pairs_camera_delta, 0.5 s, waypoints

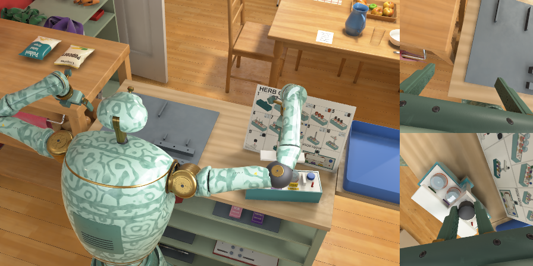R 322 12 1585, -3 69 72, 54 -60 59, 28. L -513 -117 1729, 12 33 93, 95 23 -21, 110. Base. Camera 1391, 2 -70 -72

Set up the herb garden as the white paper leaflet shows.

R: position x=-2 y=+3 z=+3 rotation rx=-0.2 ry=-0.3 rz=+0.3 grip=-28 | L: position x=+0 y=+0 z=+0 | base forward=+0 left=+0 turn_left=+0.0
